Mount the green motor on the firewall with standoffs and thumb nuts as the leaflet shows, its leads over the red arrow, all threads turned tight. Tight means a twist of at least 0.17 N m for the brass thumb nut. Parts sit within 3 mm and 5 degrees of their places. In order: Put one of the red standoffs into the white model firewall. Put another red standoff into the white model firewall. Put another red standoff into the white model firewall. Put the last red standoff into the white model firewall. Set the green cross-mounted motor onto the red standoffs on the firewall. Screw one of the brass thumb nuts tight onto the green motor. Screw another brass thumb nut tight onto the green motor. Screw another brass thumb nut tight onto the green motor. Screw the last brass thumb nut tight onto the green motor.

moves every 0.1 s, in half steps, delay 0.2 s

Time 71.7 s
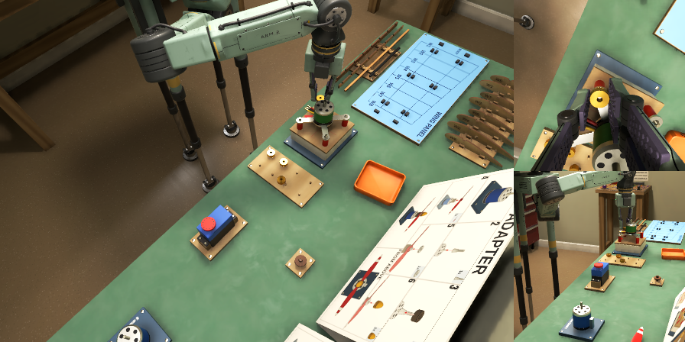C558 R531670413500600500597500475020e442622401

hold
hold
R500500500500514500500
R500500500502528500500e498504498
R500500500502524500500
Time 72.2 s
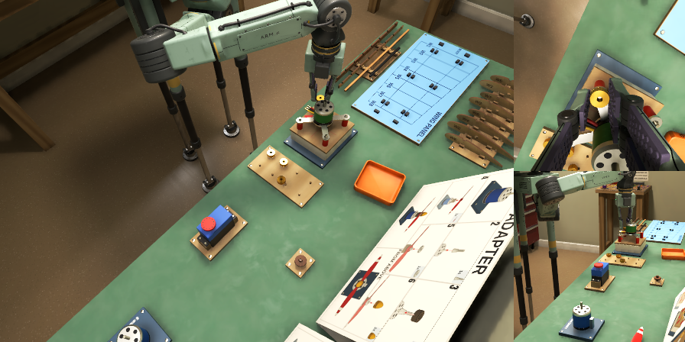C558 R531670413500600500597500477020e442622401

hold
hold
R500500500500516500500
R500500500500526500500e500504498
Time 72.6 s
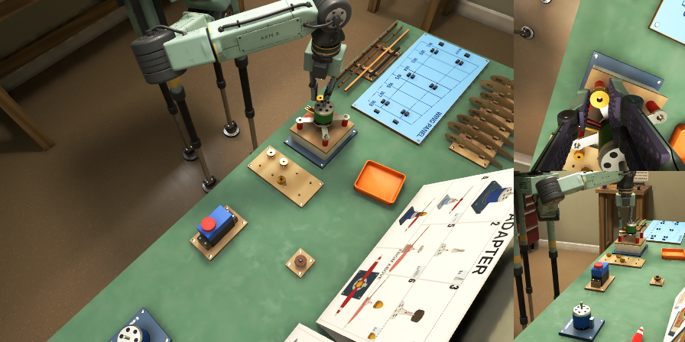C558 R531670413500600501593500464020e442622401

R500500500500522500500
hold
hold
R500500500500516500500
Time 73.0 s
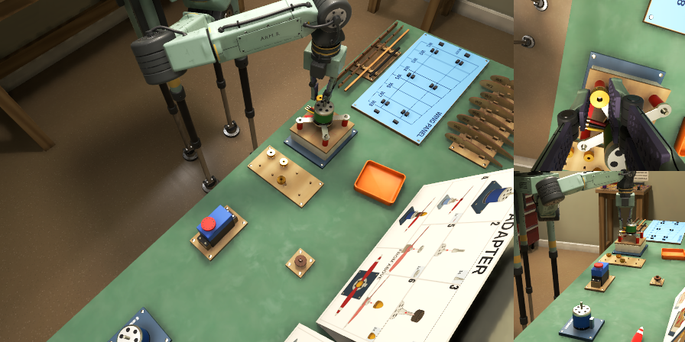C558 R531670413500600501588500453020e442623401

R500500500500528500500
R500500500500522500500
hold
hold
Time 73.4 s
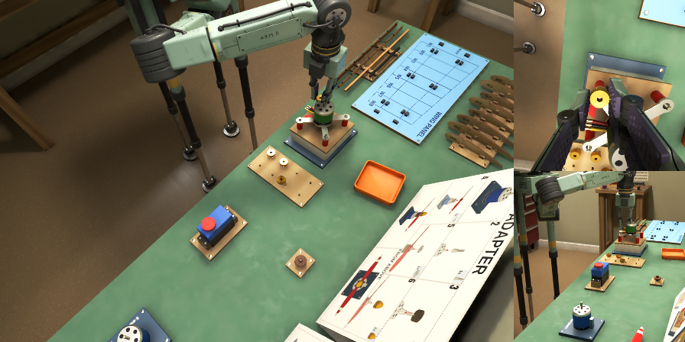C558 R531670413500600501583500444021e442622401

R500500502500548500500e502504498
R500500500500590500500e500496502
R500500500500572500500
R500500500500530500500
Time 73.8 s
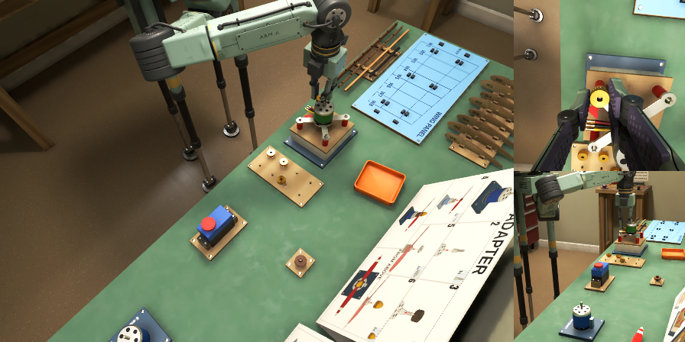C558 R531670413500600500573500432021e442622401

hold
hold
R500500500500500500510
R500500500500500500505
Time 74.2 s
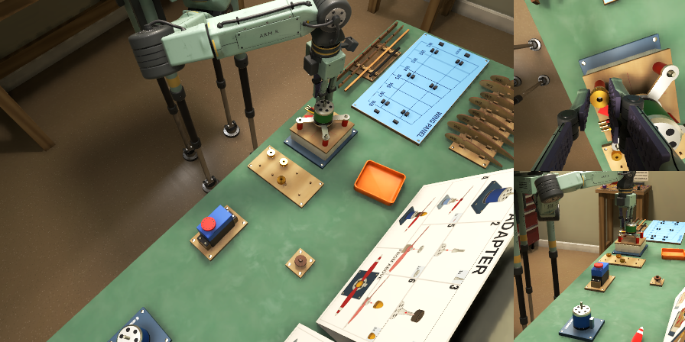C558 R531670413500600500548500412020e442620402

hold
hold
R498496500500498500500
R494476503500492500500
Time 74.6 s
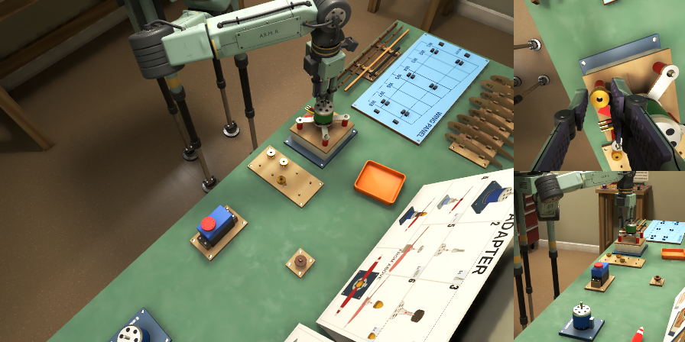C558 R531670413500600500548500412025e442620402

R485458506500480500500
R467464506500454500500
R450482501500428500500
R443496483500414500500
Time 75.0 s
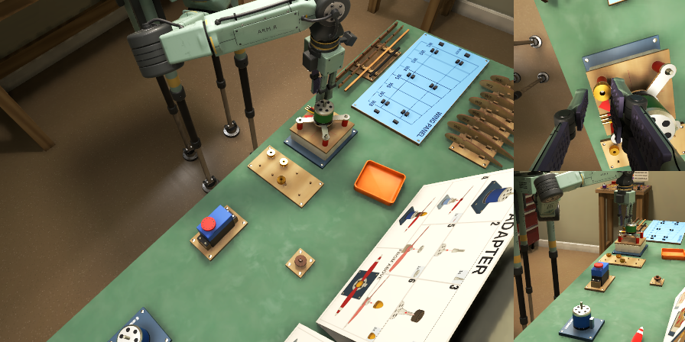C558 R530667414500600500551500414025e441620403

R445500465500410502500e455540496
R450504454500410502500e454524504
R455504449500410502507e453506512
R458504445500410500500e454494518
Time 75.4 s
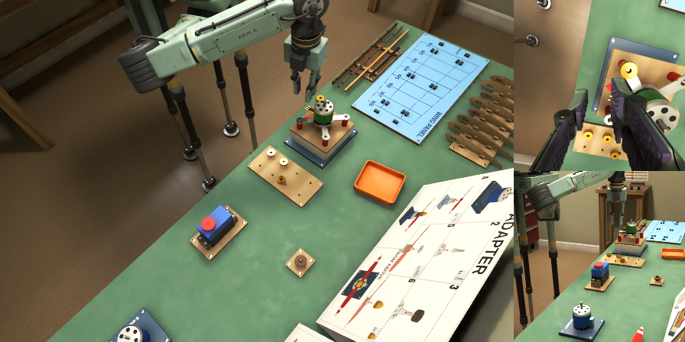C558 R520663412501600500587499451025e432628401

R458506443498410500500e458502516
R458506443498410500500e462504515
R460506443500410500500e466502515
R462508444498410500500e470502514
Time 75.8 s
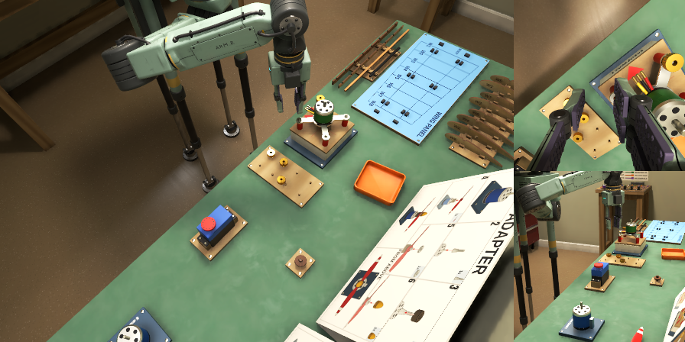C558 R510664402500600501599500514032e423629404

R465514450498410500500e472500514
R471526461498410500500e479512507
R478536471498410500500e481510507
R488550483500410500500e488522500
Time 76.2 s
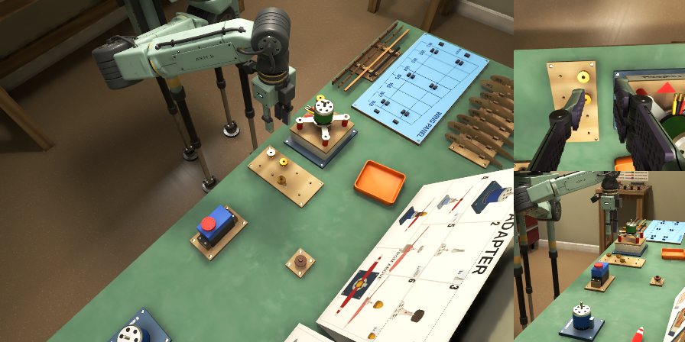C558 R501666389500600500565500576032e416630407

R493556491498414500500e488510504
R497552496498428500500e492512501
R500538500498446500500e497518496
R502520502500472500500e499514496
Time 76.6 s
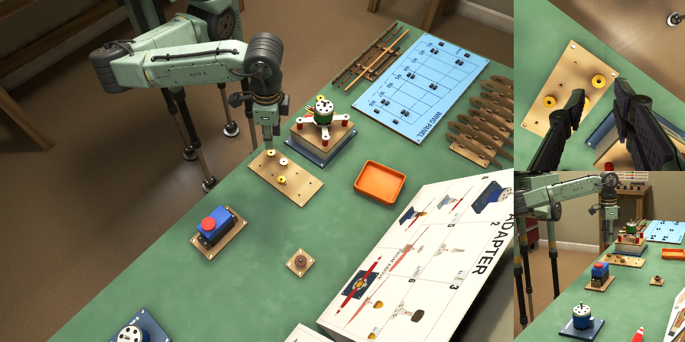C558 R498676385500600500506500600032e412634408

R500508500
R500500500500498500500
hold
R500500500
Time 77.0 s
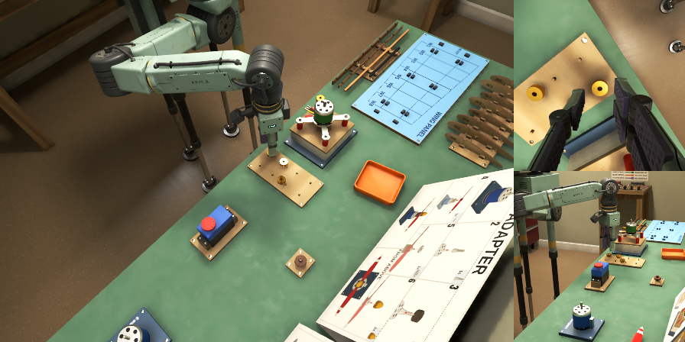C558 R498681385500600500481500598032e412636407

R500504500
R500518500
R500534500
R500538500
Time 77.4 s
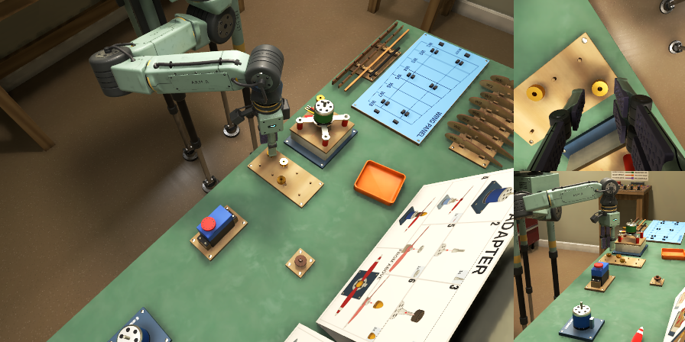C558 R498681385500600500480500598032e412636407

R500528500500500500483
R500516502
hold
R500500500
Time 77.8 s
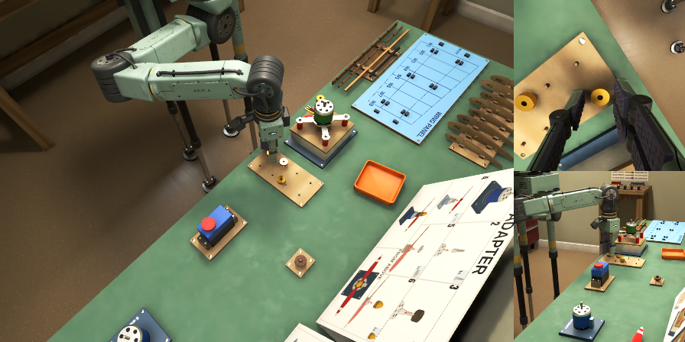C558 R498688385500600500480500598032e411640407

hold
hold
hold
hold
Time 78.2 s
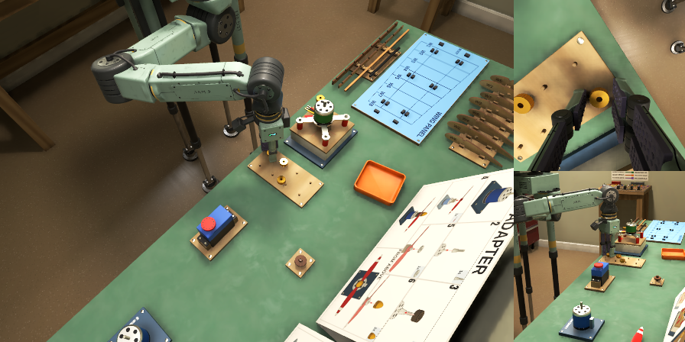C558 R498689385500600500480500598026e411641407

R500496500
R500472500500492500494
R500444500500480500500e504476503
R500430500500452500500e507462507
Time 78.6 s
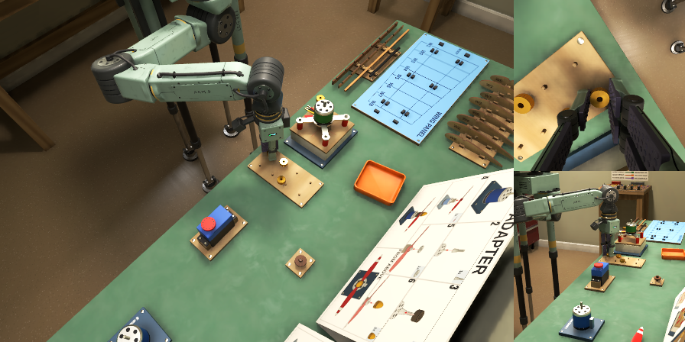C558 R498689385500600500480500598021e411640407

R500428500500426500500e507456509
R504432499500412500500e514468502
R510438499500410500500e522480495
R522452497500410500500e529474494
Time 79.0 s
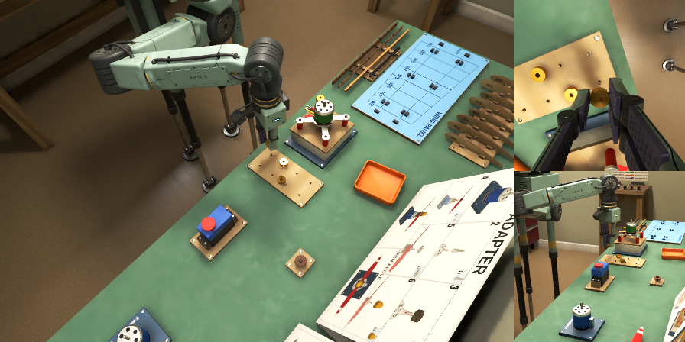C558 R498675385500600500450500586021e412634408

R536464495500410500500e539480489
R550480495500410500500e553500475
R561492492500410500500e559498476
R567498491498410500500e562490480
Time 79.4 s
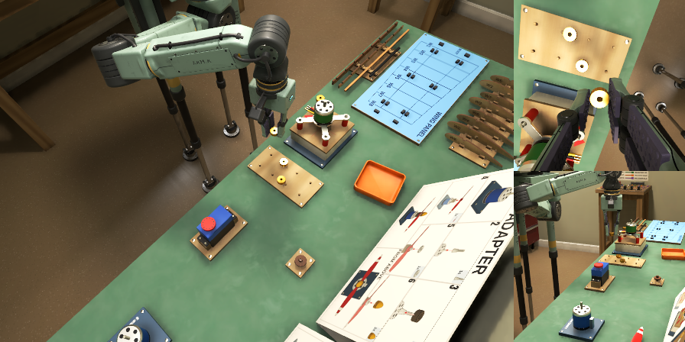C558 R501665384500600500411500545021e418629406

R570500493498412500500e564500479
R572502495500412498500e569516475
R572506497500410498500e572520476
R565506506498414498500e562514484
